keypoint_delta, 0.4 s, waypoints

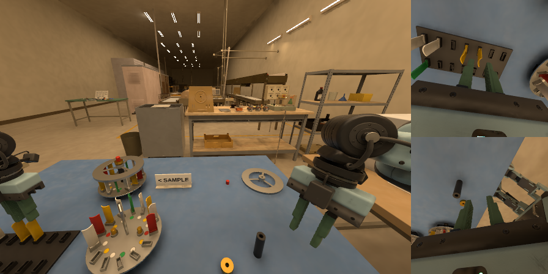R 204 279 195, -24 96 -13, 53 1 -85, 28. L -486 330 272, 0 100 -1, 100 0 5, 22. Base. Camera 434, 0 35 94, 100 0 0

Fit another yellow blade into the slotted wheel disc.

R500500500 L499537498500499502500499503
